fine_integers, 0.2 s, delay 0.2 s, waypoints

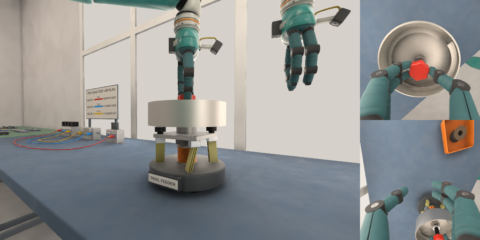R 560 -204 225, 0 -1 -100, -96 28 -1, 48, tips 0 -33 146, 12 32 146, -12 32 146. L 566 32 195, 0 0 -100, -99 -13 0, 32, tips 0 24 145, 12 -24 147, -12 -25 146. Base. Camera 188 9 147, 99 10 -2, 10 -99 0
56048,-20435,22500,18879,-25094,156,4798,0,-3305,14565,1152,3173,14612,-1152,3231,14609,56570,3165,19488,-23607,20689,-46,3204,0,2443,14507,1152,-2425,14652,-1151,-2518,14630,0,0,0

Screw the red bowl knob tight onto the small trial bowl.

56021,-20392,22577,18890,-25105,165,4705,0,-3260,14562,1151,3184,14605,-1152,3242,14602,56550,3364,19488,-16340,26819,-73,3689,0,2802,14511,1152,-2743,14657,-1151,-2827,14632,-71,49,1
